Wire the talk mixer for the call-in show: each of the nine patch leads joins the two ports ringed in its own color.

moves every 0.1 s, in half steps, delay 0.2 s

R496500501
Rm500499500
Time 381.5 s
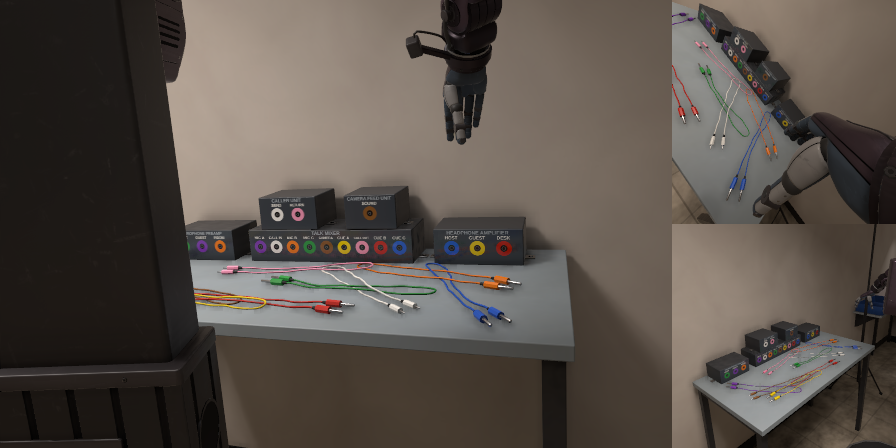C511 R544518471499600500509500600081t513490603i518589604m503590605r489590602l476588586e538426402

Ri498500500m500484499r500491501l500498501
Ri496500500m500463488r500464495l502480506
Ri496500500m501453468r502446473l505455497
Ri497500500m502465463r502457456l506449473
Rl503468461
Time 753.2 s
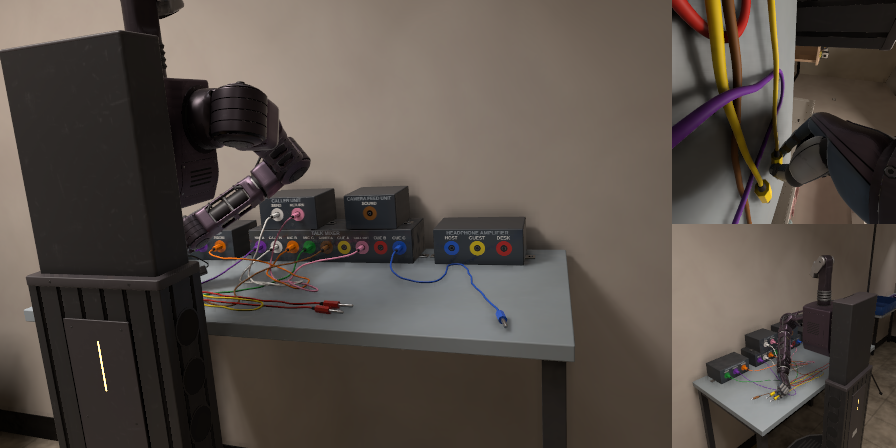C511 R374593552431563535454500411002t513528604i514549605m505536559r491534553l483533548e468528572

R499466498e506480505
R500478500t503523491m500500497r500500498l501501498
Rt502522491i504478490r500500498
hold
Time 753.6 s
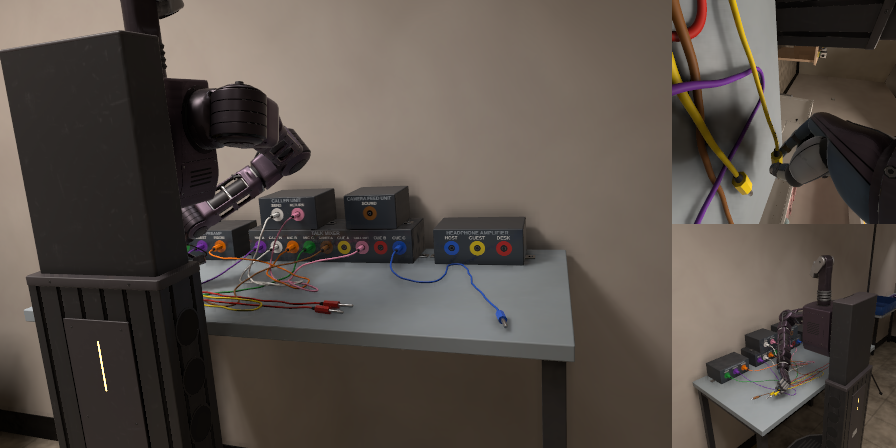C511 R374586552431563535454500411002t513528604i513549605m505537556r492534551l482533546e469523574

Rt503521492i504479491m500501498r500501498l500500499
hold
R499500498t503520492i503481491l500501499
Rt502518493i503482492r500501499l500501499
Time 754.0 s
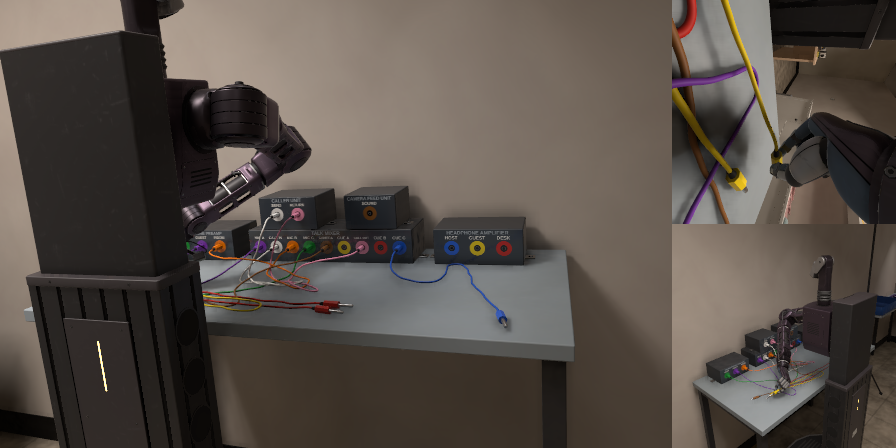C511 R374585552431563535454500411003t512528604i514549606m505537553r492534548l482534544e469523574

R506496501t502517494i503483493
R518490504t503518493r500501499
R542480508502504499500t505519493i499481492
R567472512502508499500t506519493
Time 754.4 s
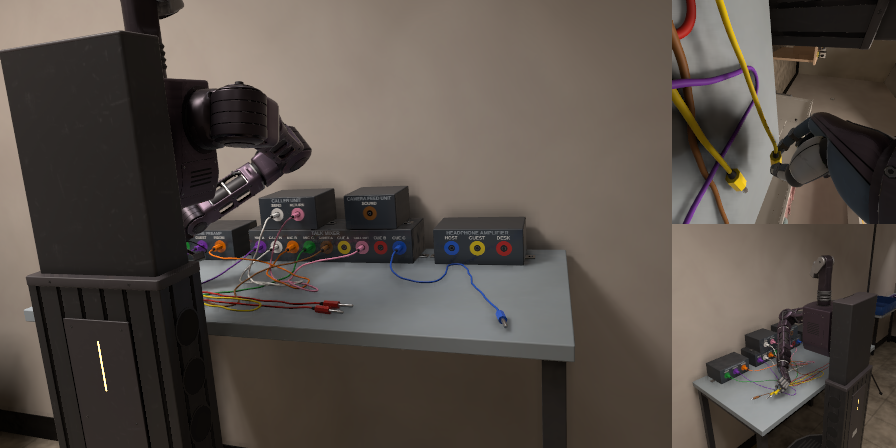C511 R375585552431563535454500411002t511528604i516549606m506538553r492535547l482535543e471522574

R589474515500512500500
R601484516498516501500t503518493i503482492
R606492517500520500500t501517494i503483493
R607498519500522500500
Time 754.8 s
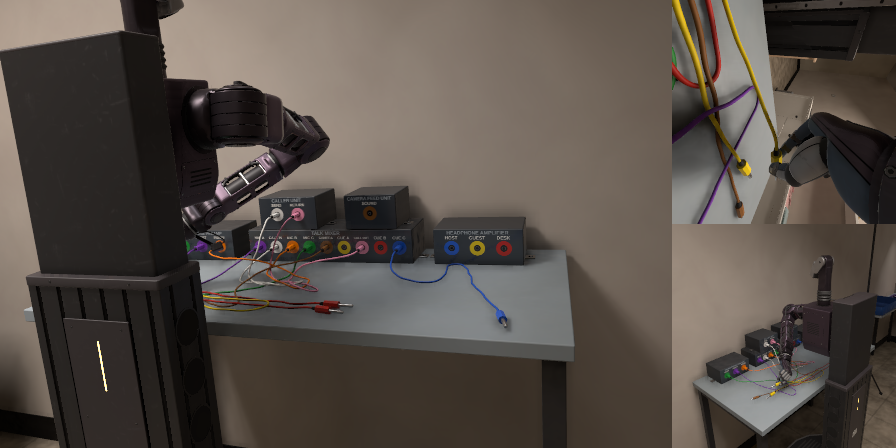C511 R390580555433563540449500414003t514528604i513549606m506538552r492536547l482535543e489517569

R607500519500524500500
R605500518499528498500
R603500517499532498500
R602500518499536498500
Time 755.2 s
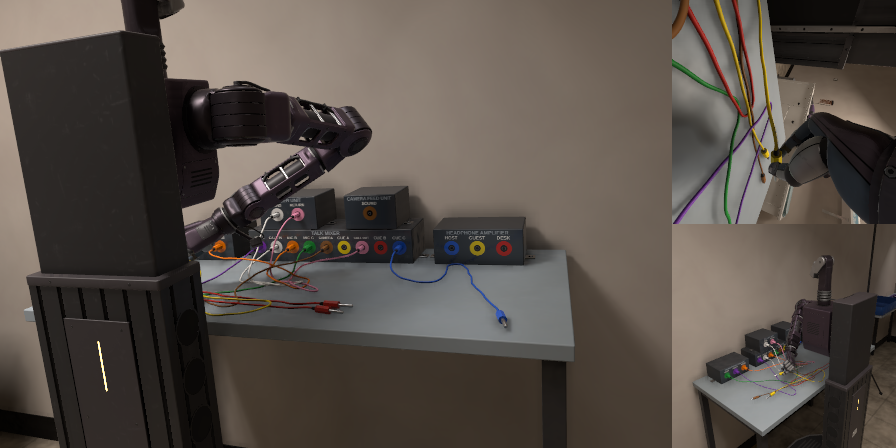C511 R413579559441563550435500424003t514528604i513549606m506538552r492536547l482535543e511514554

R601500516502538499500
R600500519502540499500
R596500517500540500500
R591500516499540498500
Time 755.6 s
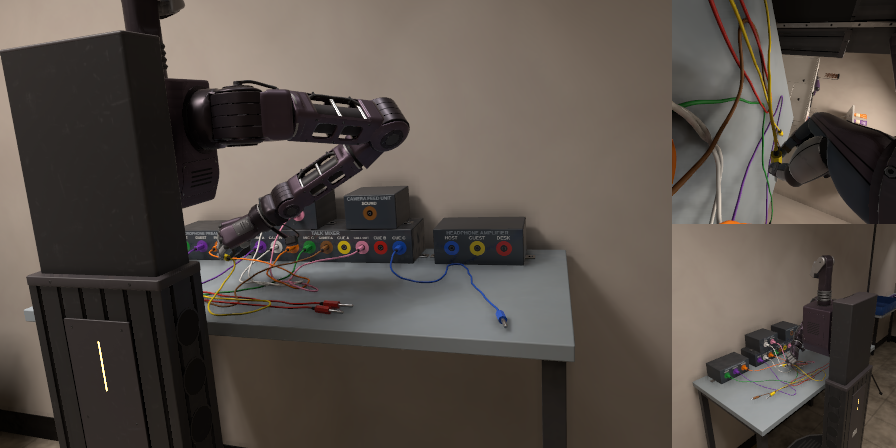C511 R435579563456563564418500443003t514528604i513549606m506538552r492536547l482535543e526512532

R582500515499540498500
R575500516499540498500
R571500514500540500500
R571500514500540500500t500518493
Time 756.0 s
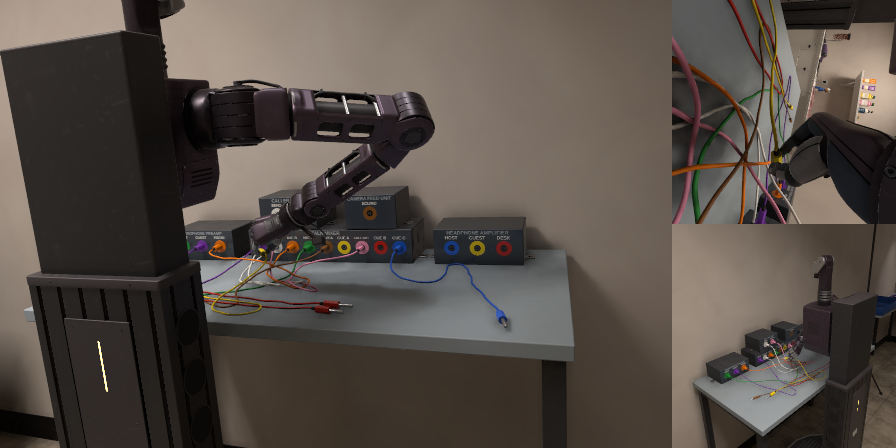C511 R454579567475564573405500468003t514528604i513549606m506538552r492536547l482535543e532512512

R569500515500540500500
R569500515499542498500
R568502513499540498500t501518493i503481492
R565502513502540499500
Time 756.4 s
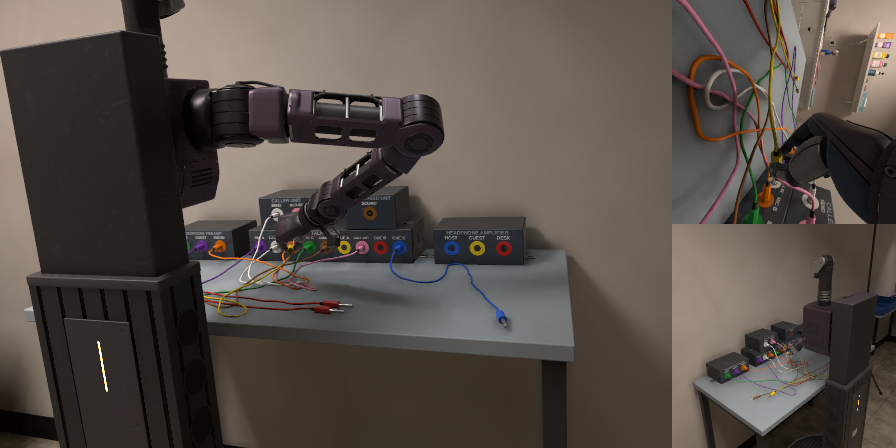C511 R469579570497564577400499496003t513528604i513549606m506538552r492536547l482535543e533514497

R561504514502538499500
R558508513499538498500t507516494i495482491
R549512518500532500500t511510497i493484492
R537520519502524499500t508504500i493492496r499501500
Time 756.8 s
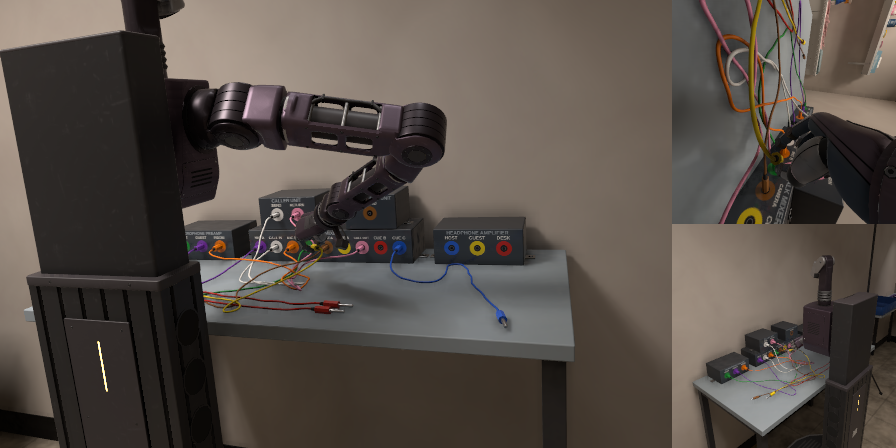C511 R484580572518564574403500524000t506534602i523546605m506538552r492536547l482535543e531518488

R523522517502514499500t509503501i497492497
R510520513t507505499m500500501
R502512509500502500500t502508498i500492498r500500501l500500501
Rm500500502
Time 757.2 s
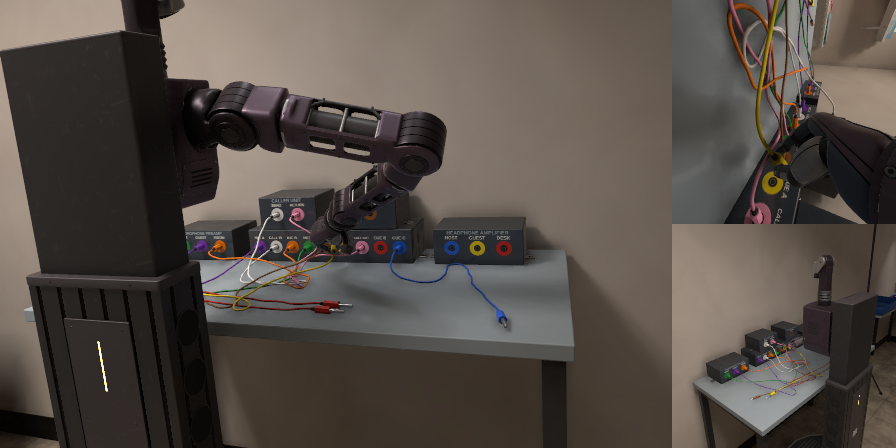C511 R491584575529564571407500538004t510527605i515549606m506538552r491536547l482535543e531522488

R497500502i500491497r500499501
hold
hold
hold
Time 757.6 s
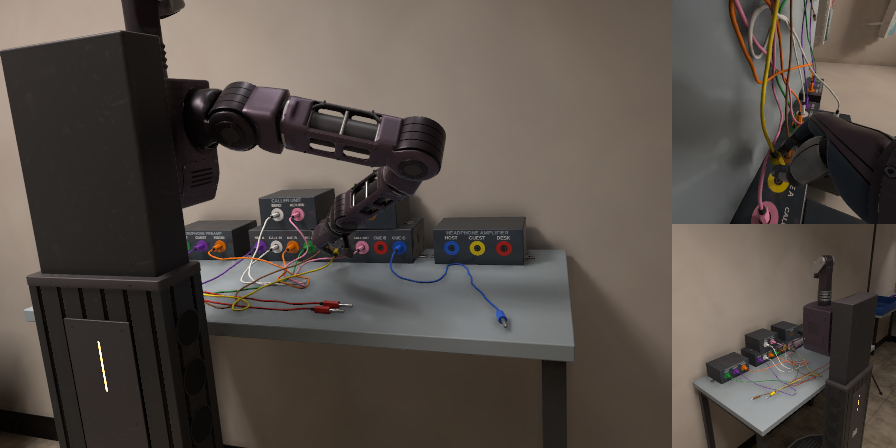C511 R491585576530564571408500538004t509527604i514549606m506538554r491536548l482535544e530522488

hold
R498500501494502502500
R497498502486504505500
R498498504480506507500t501510497i502490497
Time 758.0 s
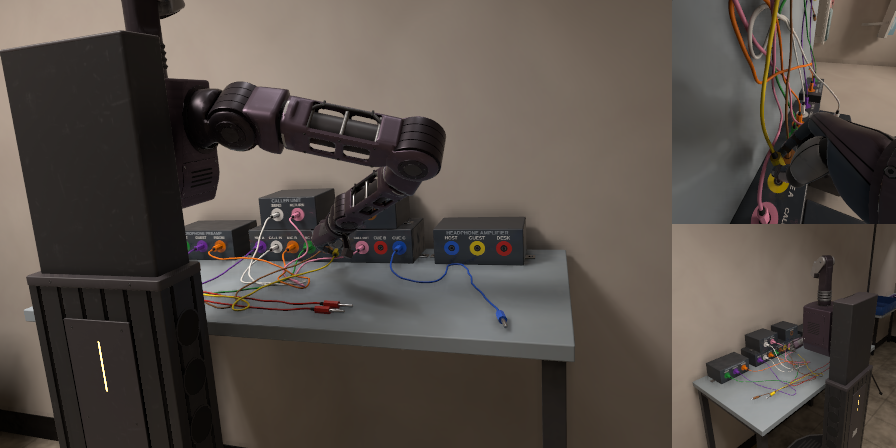C511 R491586576530564571408500538004t509527604i513549606m506538554r491535548l482535544e531522489

R498498504476508508500m500500499
R498498504476508508500t501510497r500501499
R497498502482506506500t501510497
R497498500490504503500
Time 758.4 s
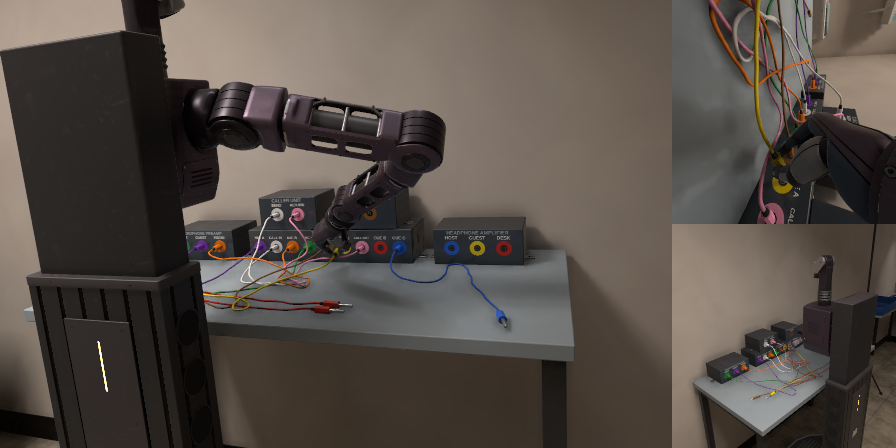C511 R491586576529575559410501543003t508527604i514549606m506538554r491535548l482535544e532518494

R497500500496502501500
R497500500
hold
hold
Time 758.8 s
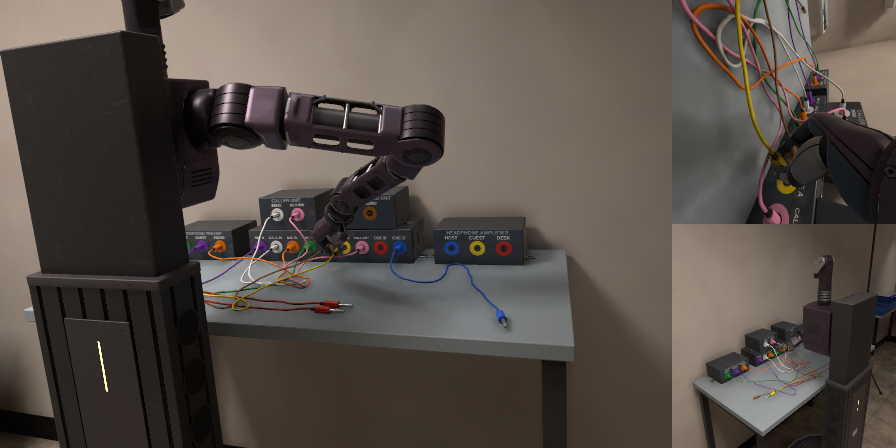C511 R491586576529579554411502545003t507528604i514549606m506538554r491536548l482535544e532517495

R498500501498506501500
R501500504497512502500l500500499
R500500507496514501500
R501498512497514500500
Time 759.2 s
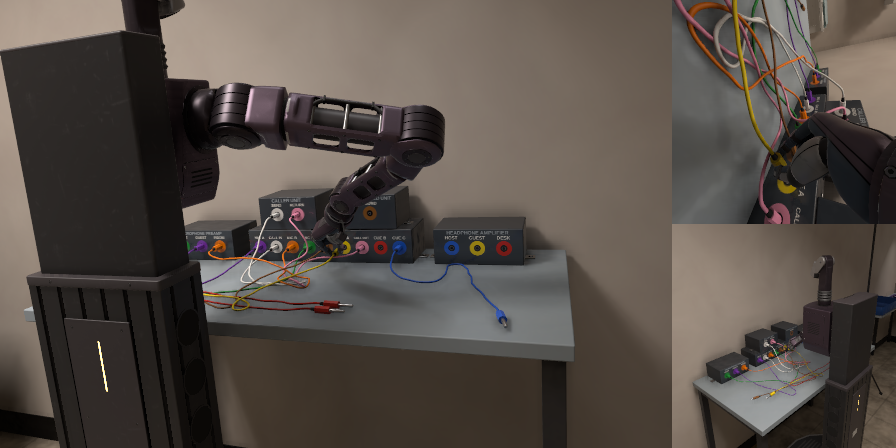C511 R491586576530580551412502548003t507528604i514549606m506538554r491536548l482535543e532518496

R501500512t502510497i501489496m500500499
R501500512
hold
Rt502512497i502488496
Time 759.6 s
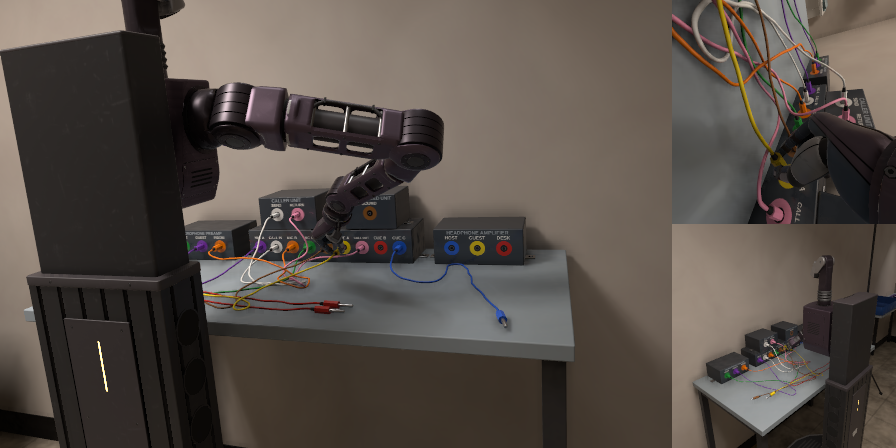C511 R492586578533581548416503553003t507528604i514549606m506538553r491536547l481535543e532519497

Rt501514496i502487495
Ri502486495
Rt502512496i502487495
Rt503511497i502488496
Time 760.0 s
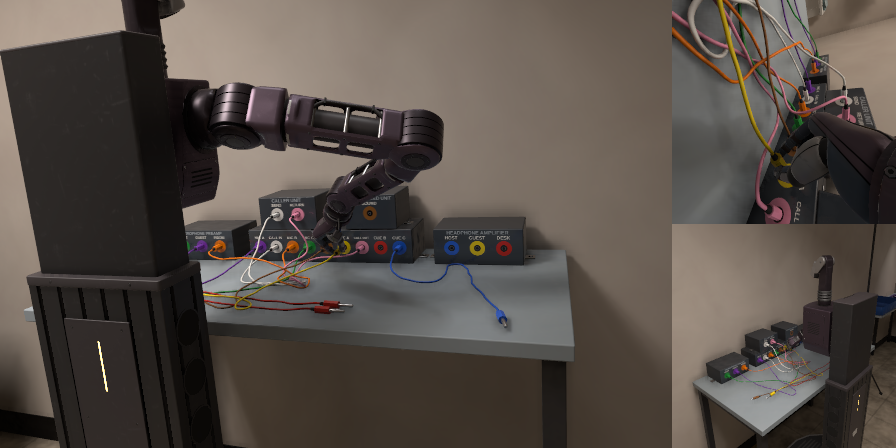C511 R492586578533581548416503553003t506528604i513549606m506538553r491536547l481535543e532519497

Rt503510497i502489496r500500499
Ri501490496
Rt503509498
R500500503t503510497
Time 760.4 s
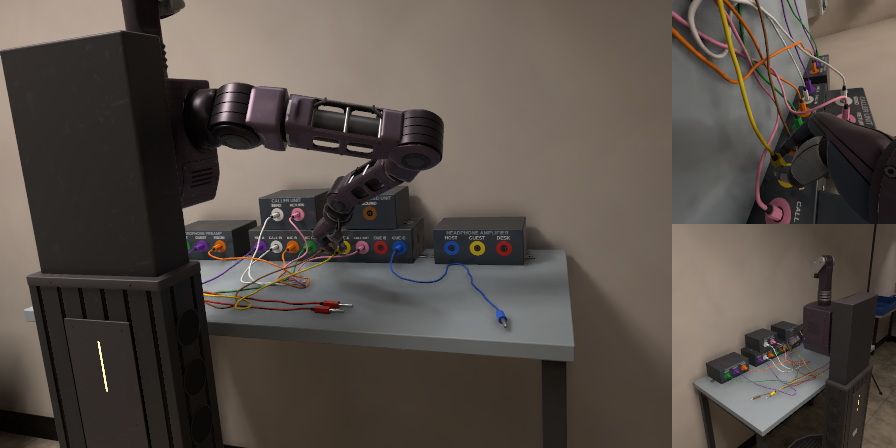C511 R492586578533581548416503553003t506527604i514548606m506538553r491536547l481535543e532519497

R500500507500502500500t502515495i502486495
R501500512t502518494i503484494e498508501
R502500516503502498500t501519493i503482493
R504500515509500496500t501517494i503483493
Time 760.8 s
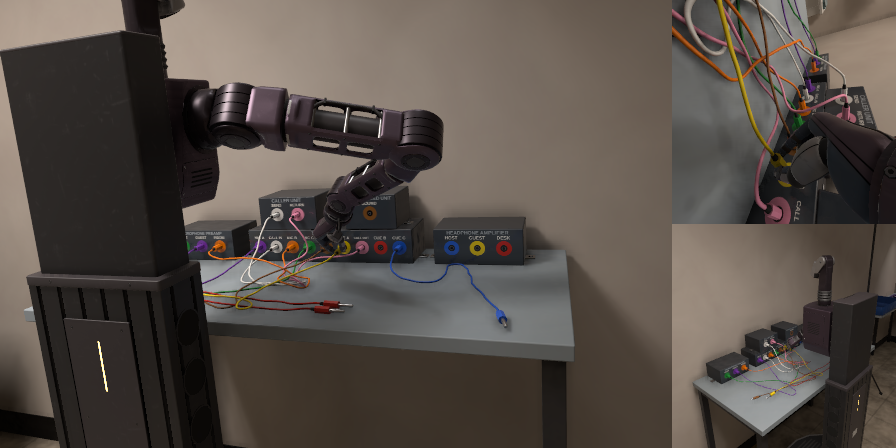C511 R492586580533581548416502554002t505528604i513548606m506538553r491536547l481535543e532520498

R500502510519500488500t502514495i500487494
R498502504523500485500t504512497i497491496
R497502502523498485500t506511497
R498502504517498489500t506513497i501489496
